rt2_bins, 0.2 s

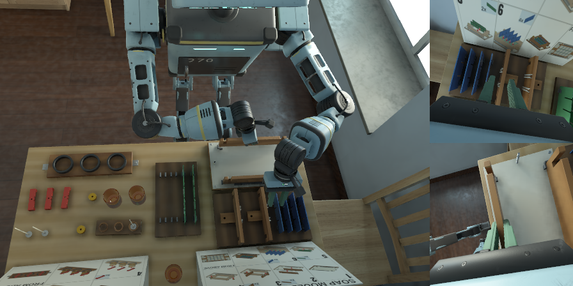R 361 148 875, 0 41 -91, 100 0 0, 12. L 630 168 942, 43 -2 -90, -1 -100 2, 28. Base. Camera 890 -170 1914, -44 14 -88, 10 99 11

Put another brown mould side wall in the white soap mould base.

0 128 128 127 128 128 128 255 128 128 128 128 128 128 189 128 128 128
